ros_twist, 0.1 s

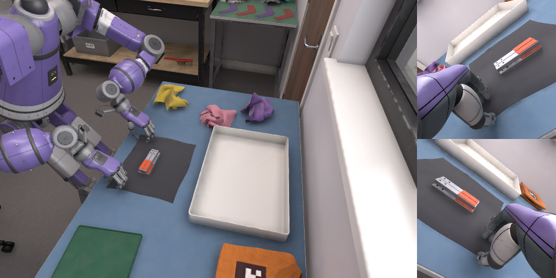R 368 -236 15, 5 0 -100, 100 0 5, 28, tips 15 25 124, 21 68 126, 4 68 125, -12 69 121. L 370 -17 16, 5 0 -100, -100 0 -5, 28, tips 15 -26 124, 21 -68 125, 4 -69 125, -12 -69 122. Base. Camera 790 -712 762, -15 71 -69, 97 24 3

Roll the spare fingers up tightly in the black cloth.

right_twist: {linear: {x: 0.013, y: 0.002, z: -0.003}, angular: {x: 0.00, y: 0.00, z: 0.00}}
right_gripper: {position: 0.003}
right_thumb: {thumb_x: 0.017, thumb_y: 0.127, thumb_z: -0.046}
right_index: {index_x: -0.005, index_y: -0.074, index_z: -0.021}
right_middle: {middle_x: 0.000, middle_y: -0.038, middle_z: -0.015}
right_ring: {ring_x: 0.000, ring_y: 0.000, ring_z: 0.000}
left_twist: {linear: {x: 0.011, y: 0.004, z: 0.000}, angular: {x: 0.00, y: 0.00, z: 0.00}}
left_gripper: {position: 0.008}
left_thumb: {thumb_x: 0.010, thumb_y: -0.104, thumb_z: -0.035}
left_index: {index_x: 0.000, index_y: 0.056, index_z: -0.015}
left_middle: {middle_x: 0.000, middle_y: 0.030, middle_z: -0.010}
left_ring: {ring_x: 0.000, ring_y: 0.000, ring_z: 0.000}
cmd_vel: {linear: {x: 0.000, y: 0.000}, angular: {z: 0.00}}
